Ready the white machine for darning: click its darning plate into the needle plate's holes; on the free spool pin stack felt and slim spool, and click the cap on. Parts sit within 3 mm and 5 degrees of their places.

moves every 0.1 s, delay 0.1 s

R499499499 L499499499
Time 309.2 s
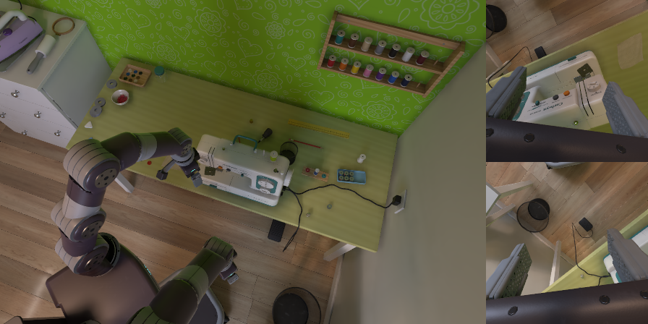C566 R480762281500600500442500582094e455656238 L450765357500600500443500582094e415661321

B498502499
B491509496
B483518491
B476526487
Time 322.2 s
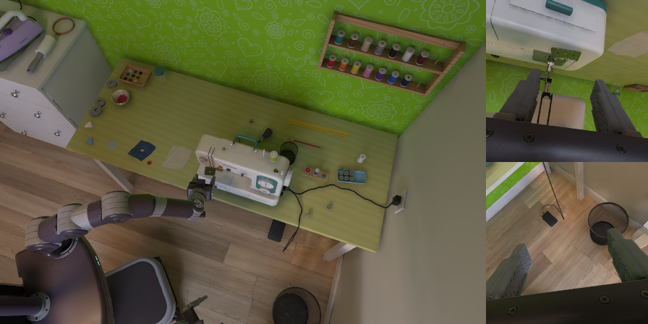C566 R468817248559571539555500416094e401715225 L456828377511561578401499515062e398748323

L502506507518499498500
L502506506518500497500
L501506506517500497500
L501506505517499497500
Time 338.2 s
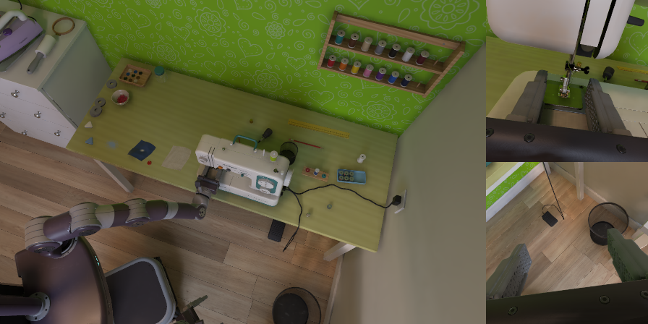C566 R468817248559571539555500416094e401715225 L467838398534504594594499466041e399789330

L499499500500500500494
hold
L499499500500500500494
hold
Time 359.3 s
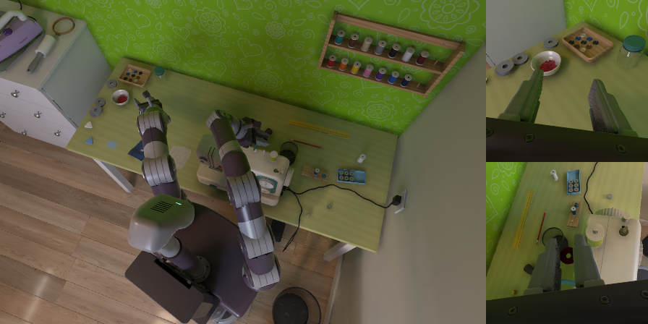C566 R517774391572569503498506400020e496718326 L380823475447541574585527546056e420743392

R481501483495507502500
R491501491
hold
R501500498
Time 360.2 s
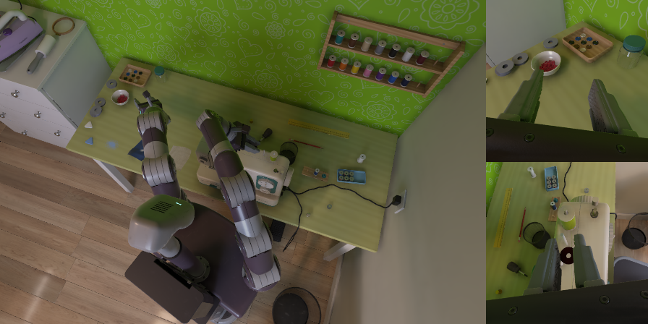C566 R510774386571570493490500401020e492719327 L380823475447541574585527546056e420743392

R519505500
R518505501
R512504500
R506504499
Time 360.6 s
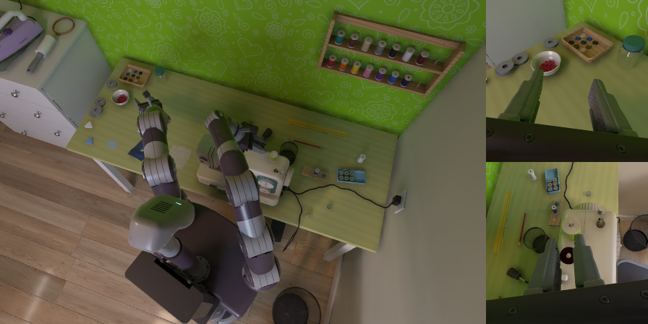C566 R517777386570571493490500401020e495719327 L380823475447541574585527546056e420743392

hold
hold
hold
R500500498
R500501498
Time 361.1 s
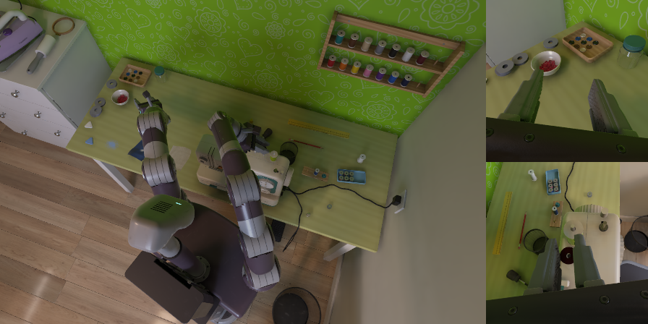C566 R518778387571570493490500401020e496719327 L380823475447541574585527546056e420743392

R500503498
R500504498
R500503498
hold
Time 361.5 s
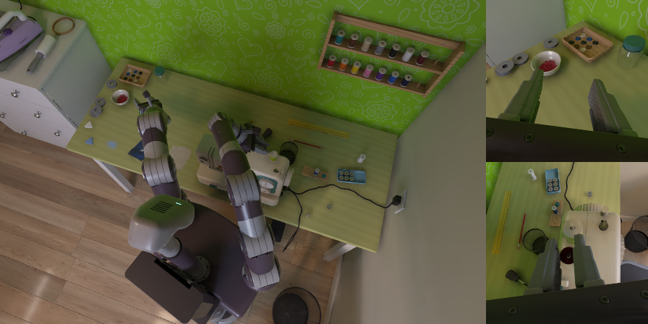C566 R518780386571570493490500401020e496719327 L380823475447541574585527546056e420743392

hold
hold
R500501498500503500500
R500504498500506500500
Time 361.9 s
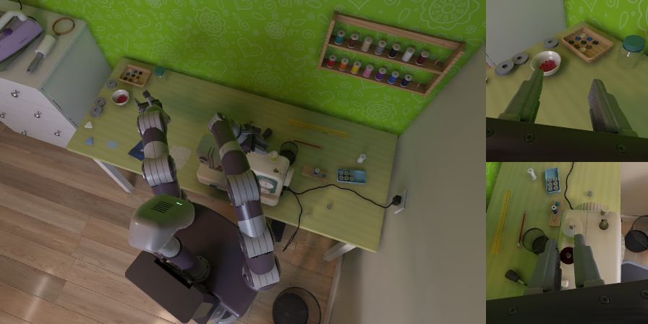C566 R518780386571570492489500401020e495719327 L380823475447541574585527546056e420743392

R500508498500509500500
R500509497500512500500
R500510497500512500500
R500511497500511500500
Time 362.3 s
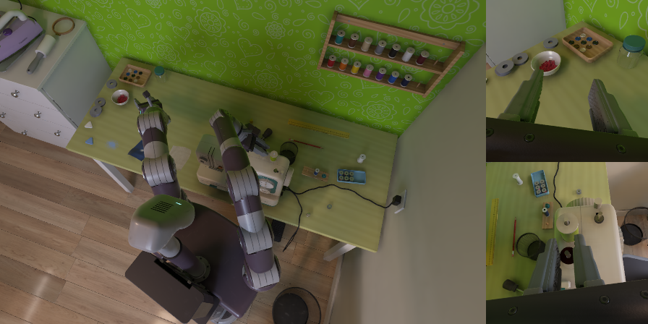C566 R518784386569570481474500403020e495723332 L380823475447541574585527546056e420743392

R500512498501507500500
R500513498
R500511498
R500507498500500500500
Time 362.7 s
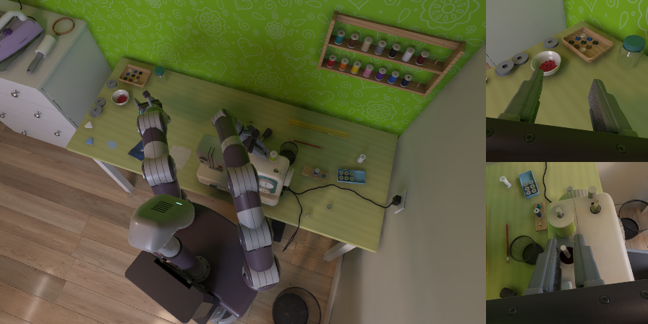C566 R518789386567570476466500406020e495728336 L380823475447541574585527546056e420743392

R500503499
R500501499500500500506
hold
hold
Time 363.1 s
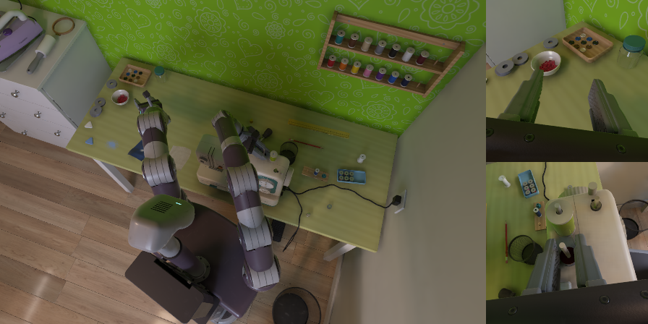C566 R518791386567570476466500406026e495728337 L380823475447541574585527546056e420743392

hold
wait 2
R501493499
R501486499
R500478498
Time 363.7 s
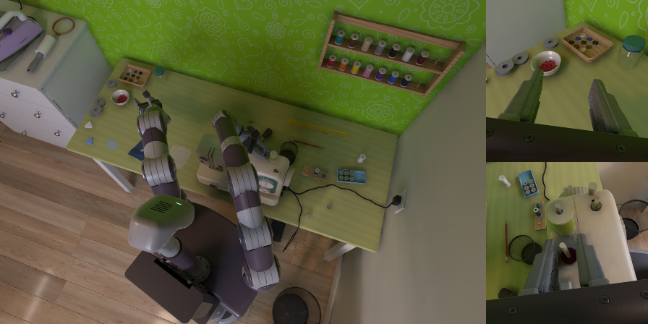C566 R518790386567570476466500406026e495728336 L380823475447541574585527546056e420743392

R501472498
R502469499
R506470502501499499500
R523479511504495497500
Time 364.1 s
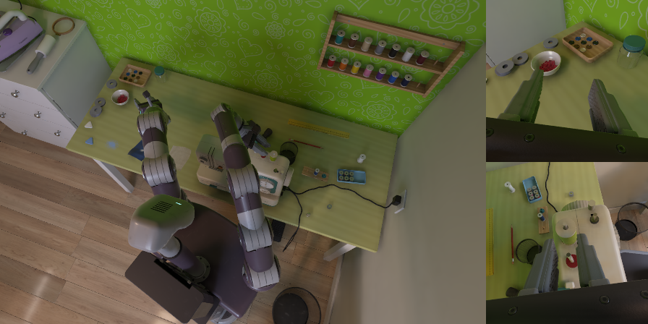C566 R519779386567570476466500406026e496725334 L380823475447541574585527546056e420743392

R541489520507492495503
R549494524508490494500
R550495524508488493500
R550494523508486493500
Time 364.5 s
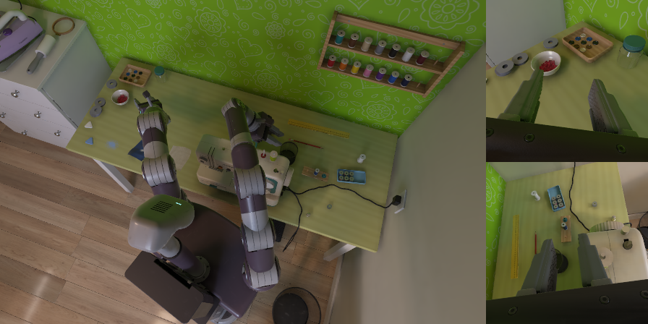C566 R534773394573568489476510403029e501723333 L380823475447541574585527546056e420743392

R550493522507485493500
R549492520506483492500
R547491518505482492500
R542493515503482493500
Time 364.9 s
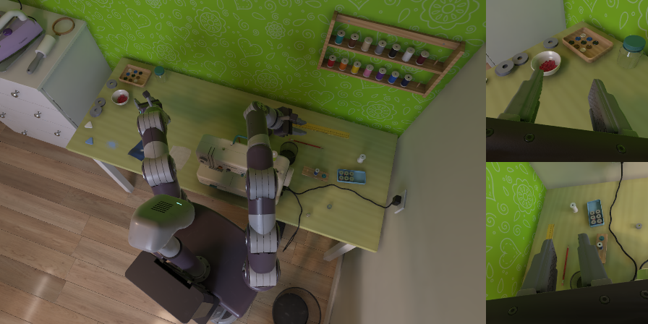C566 R556770404580559512499520402029e509720330 L380823475447541574585527546056e420743392

R538494513501482493500
R533495509500482493500
R529496507499482494500
R525499504498481495500
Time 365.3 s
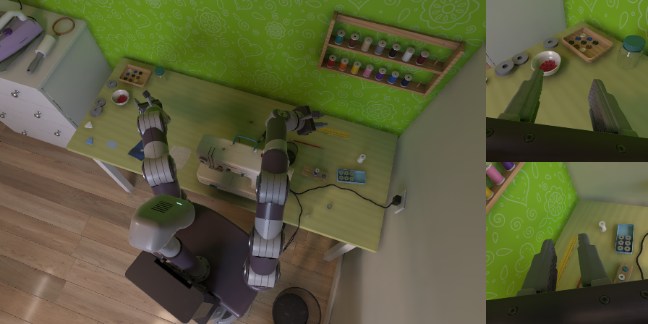C566 R573767410579551533527520406029e517717325 L380823475447541574585527546056e420743392

R521502501497481496500
R516504498496482497500
R513506496495482497500
R510509492494482498500
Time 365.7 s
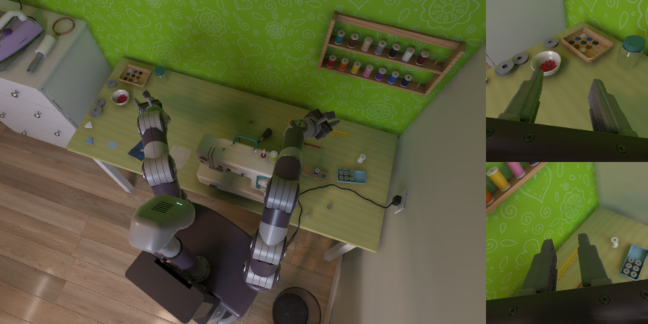C566 R583768412571548552552513416029e522715320 L380823475447541574585527546056e420743392

R507511489494483499500
R502512486494483501500
R498514482493483502500
R495516479492483502500
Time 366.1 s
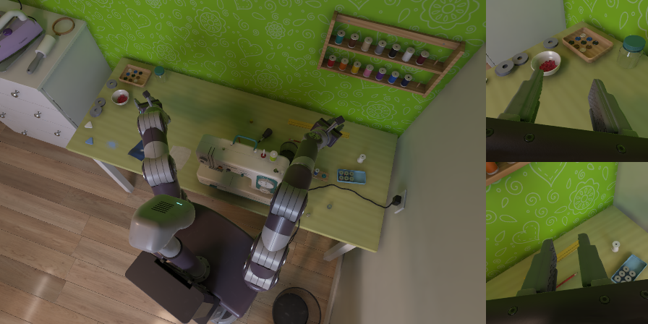C566 R586773408556552564573504432029e526713314 L380823475447541574585527546056e420743392

R493518477492484503500
R492520476492484504500
R491524475492484504500
R492532475492484504500
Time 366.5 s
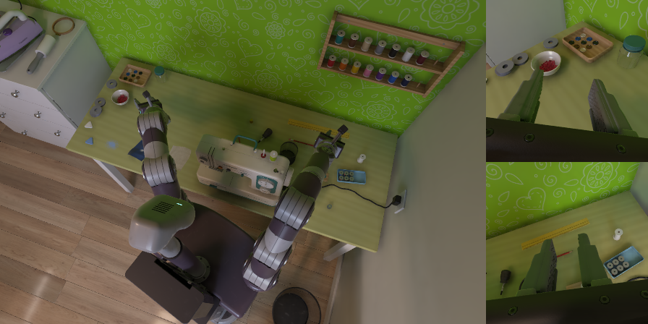C566 R583780399537562569588500452029e529708309 L380823475447541574585527546056e420743392

R493540478493485503500
R496547485495488502500
R500551492498492501500
R501553495500494500500
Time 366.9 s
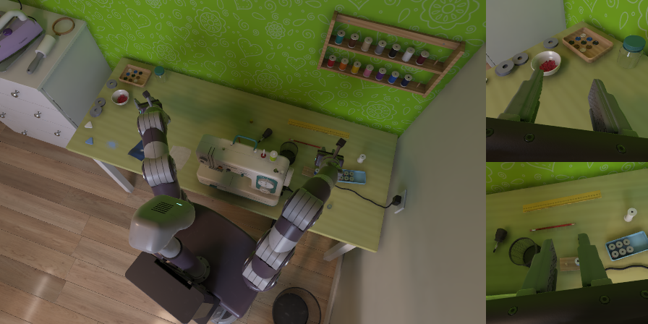C566 R580797390519570568596500473029e535712310 L380823475447541574585527546056e420743392

R502553496500495500500
R502552497500495500500
R502552497500495500500
R502551497500497500500
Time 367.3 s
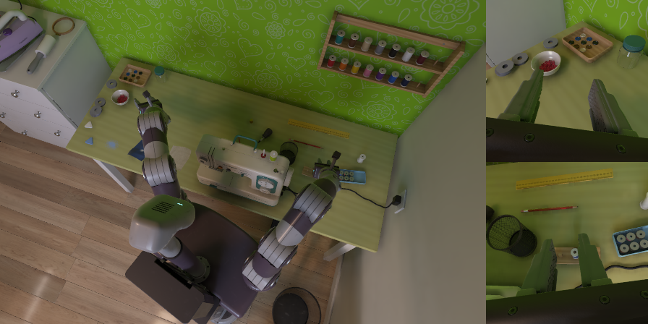C566 R580821390513571570598500482029e545726317 L380823475447541574585527546056e420743392

R501548497500498500500
R500537497
R500525498
R500512498
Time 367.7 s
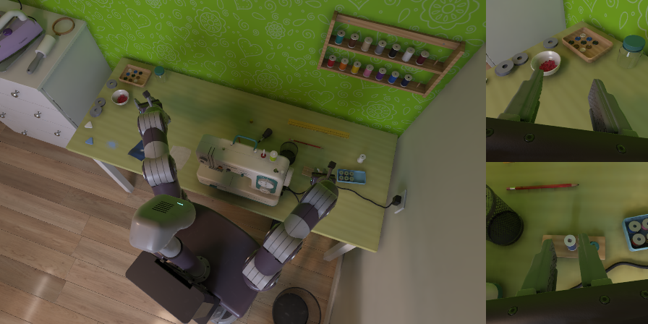C566 R581842389509571570599501486029e552741323 L381823475447541574585527546056e420743392

R500502499
hold
hold
R501505504
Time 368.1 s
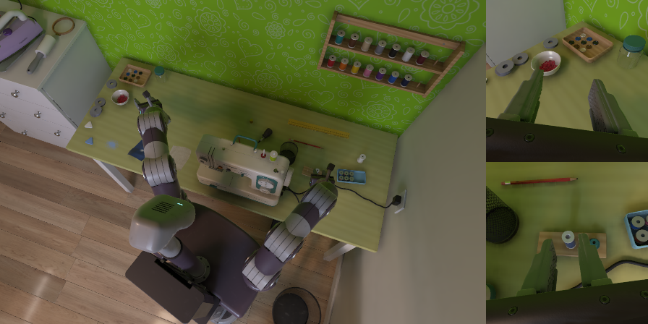C566 R581845389510571570599500486029e553743324 L380823475447541574585527546056e419743392

R501511509
R502516512
R502517514
R502514511
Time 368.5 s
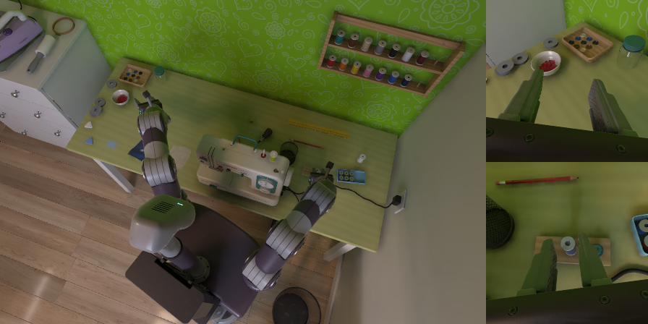C566 R582851394510571570599501486029e554748327 L380823475447541574585527546056e420743392

R501510507
R501507504
R501506501
R500503500
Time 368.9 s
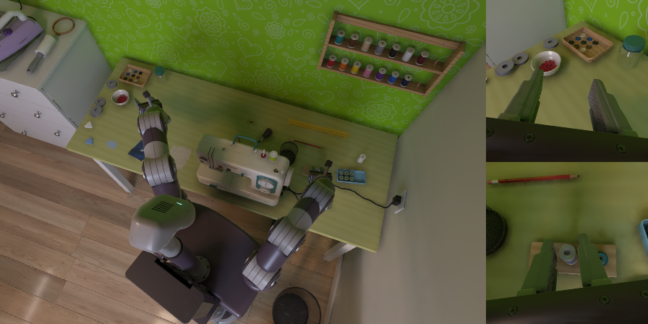C566 R582856397510571570599500486029e554754330 L380823475447541574585527546056e419743392

hold
hold
hold
R500499499500499500497
hold
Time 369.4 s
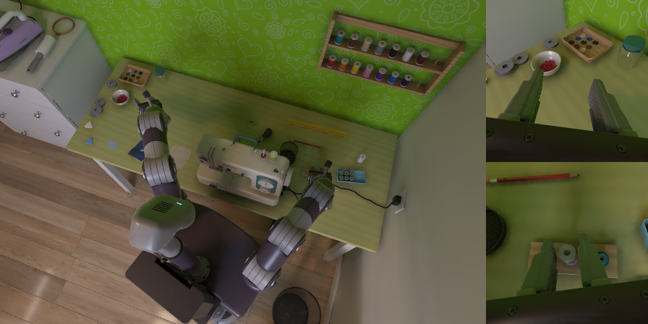C566 R582856397510571570599500486029e554755331 L380823475447541574585527546056e419743392

R501499499501500500497
hold
R500499498500500500497
hold
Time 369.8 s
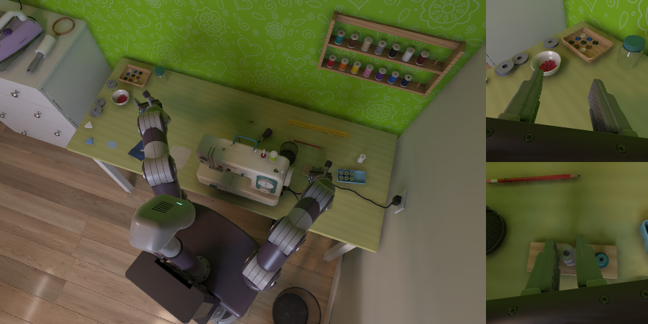C566 R582856397509570570599500486023e555755330 L380823475447541574585527546056e419743392

R500500499500500500497
hold
R500500499500500500497
hold
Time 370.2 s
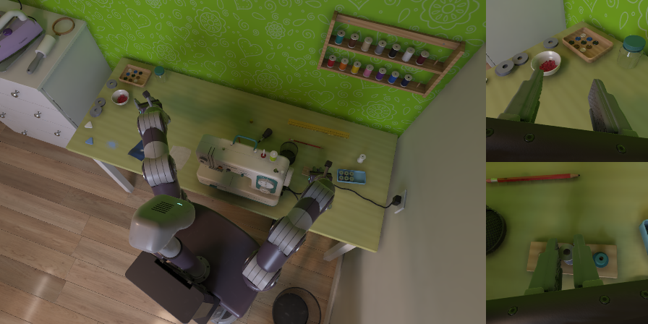C566 R582856397509571570599500487018e555755330 L380823475447541574585527546056e420743392

R500500499500500500497
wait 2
R500491499
R500481499
R500472497
R499465494500501500500
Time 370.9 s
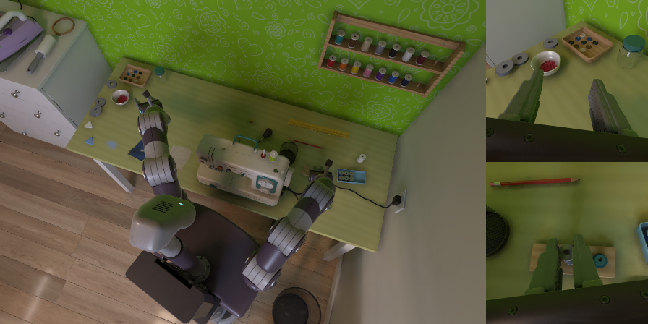C566 R582852397510571570599500486018e554752330 L380823475447541574585527546056e420743392

R500456492500503500500
R501450491500505500500
R502447491500507500500
R502447491500507500500
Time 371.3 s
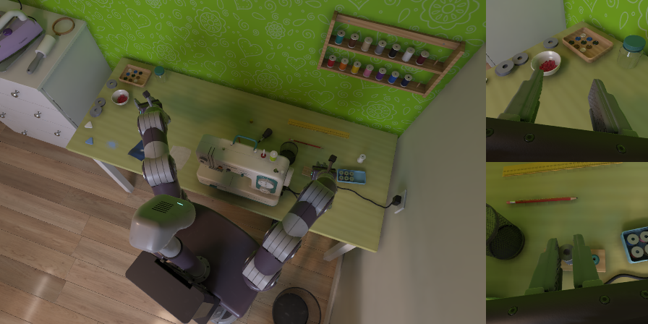C566 R582834394513570570598500482018e549736323 L380823475447541574585527546056e419743392

R502447491500508501500
R503447491500508501500
R503447493500509500500
R503451497500511499500
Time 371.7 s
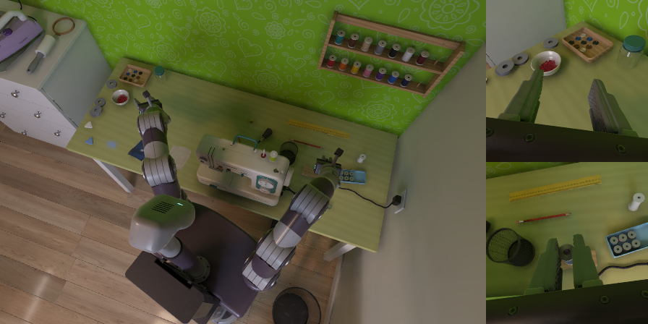C566 R583811390521570568595500470018e540720314 L380823475447541574585527546056e420743392

R503463508500514498497
R502476519500516497500
R498483523500518497500
R492482520501518498500
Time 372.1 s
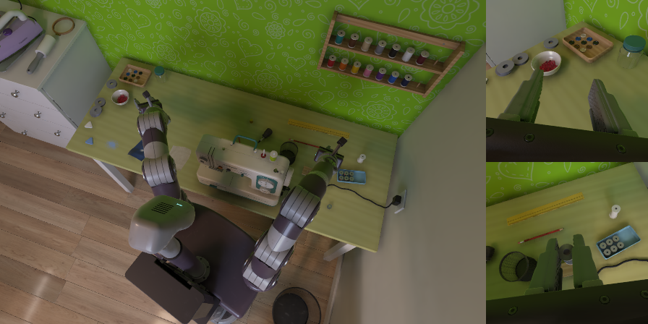C566 R584794394536569562587498451018e532712312 L380823475447541574585527546056e420743392

R481478510501518499500
R470475501501518499500
R462473495501517500500
R458473492500517501500
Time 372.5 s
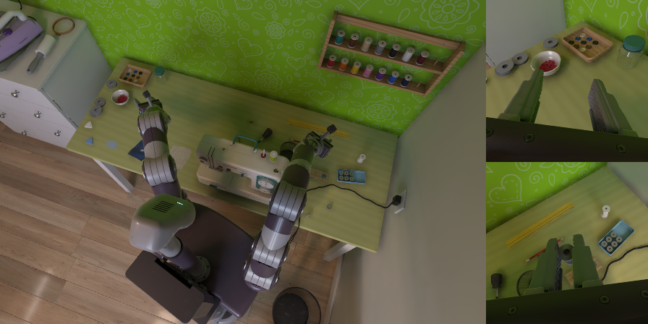C566 R576786399554568550570497429018e523711314 L380823475447541574585527546056e420743392

R457473491500517501500
R457474491500517501500
R456477490500517501500
R454480489500518501500
